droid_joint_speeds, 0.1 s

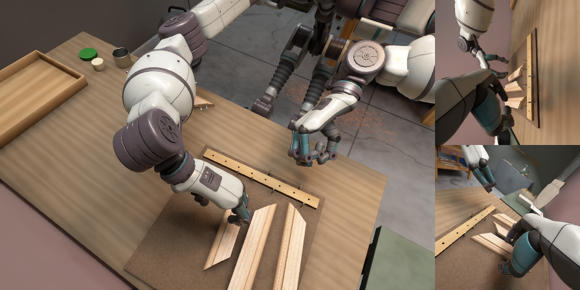R joints 119 10 -62 49 102 -88 -63, 903 68 80, -1 3 -100, -19 98 3, 52, tips 22 22 153, 30 94 155, 6 94 155. L joints 151 58 -113 136 36 -71 37, 704 215 112, 52 49 -70, -76 64 -11, 4, tips 24 -40 133, 27 -75 135, 9 -54 93. Torso joints 291. Base. Camera 1097 162 640, -49 -28 -83, -53 85 3

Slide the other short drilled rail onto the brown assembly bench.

[-0.08, 0.01, 0.00, 0.02, -0.04, 0.04, -0.03, 0.56, 0.000, 0.000, 0.000, 0.000, 0.000, 0.000, 0.000, 0.000, 0.000, 0.00, 0.00, 0.00, 0.00, 0.00, 0.00, 0.00, 0.97, 0.000, 0.000, 0.000, 0.000, 0.000, 0.000, 0.000, 0.000, 0.000, 0.000, 0.000, 0.000, 0.00]
